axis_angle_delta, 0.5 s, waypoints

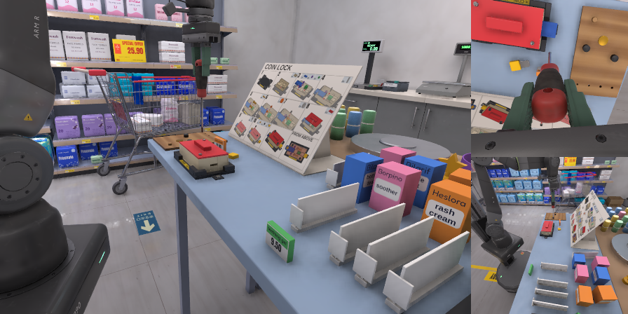R 390 354 238, 0 -1 -100, -56 83 -1, 31. Base. Camera 370 -440 266, 14 93 -33, 99 -14 3

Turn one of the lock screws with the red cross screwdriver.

position: 0.0 -0.8 1.2; rotation: 0.01 0.00 -1.00 28.2; gripper: 0.0
base: 0.0 0.0 0.0
